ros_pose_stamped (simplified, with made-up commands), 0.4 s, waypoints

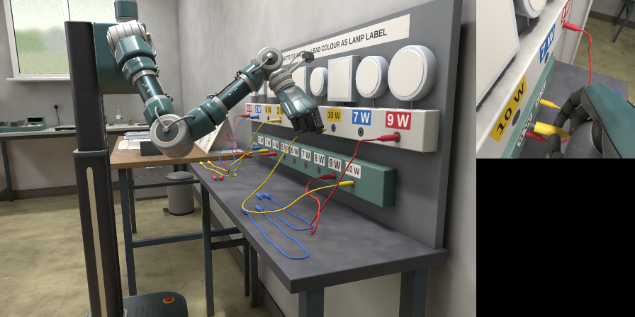R 529 -429 982, 43 17 -89, 3 -98 -17, 2, tips 18 34 106, 19 57 108, 6 45 62, -10 43 56, -22 42 50. Base. Camera 124 -1269 1085, 22 96 -18, 97 -23 -3
pose: {position: {x: 0.5288, y: -0.4287, z: 0.9823}, orientation: {x: -0.971, y: 0.003, z: -0.222, w: 0.088}}
gripper: {position: 0.0015}
thumb: {thumb_x: 0.0176, thumb_y: 0.0343, thumb_z: 0.1062}
index: {index_x: 0.0185, index_y: 0.0566, index_z: 0.1076}
middle: {middle_x: 0.0062, middle_y: 0.0451, middle_z: 0.0624}
ring: {ring_x: -0.0098, ring_y: 0.0430, ring_z: 0.0558}
little: {little_x: -0.0217, little_y: 0.0416, little_z: 0.0504}
base: {forward: 0.0000, left: 0.0000, turn_left: 0.000}

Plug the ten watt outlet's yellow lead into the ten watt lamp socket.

pose: {position: {x: 0.5430, y: -0.4285, z: 0.9848}, orientation: {x: -0.965, y: 0.028, z: -0.247, w: 0.085}}
gripper: {position: 0.0000}
thumb: {thumb_x: 0.0181, thumb_y: 0.0420, thumb_z: 0.1023}
index: {index_x: 0.0195, index_y: 0.0503, index_z: 0.1043}
middle: {middle_x: 0.0063, middle_y: 0.0451, middle_z: 0.0624}
ring: {ring_x: -0.0099, ring_y: 0.0432, ring_z: 0.0556}
little: {little_x: -0.0213, little_y: 0.0413, little_z: 0.0510}
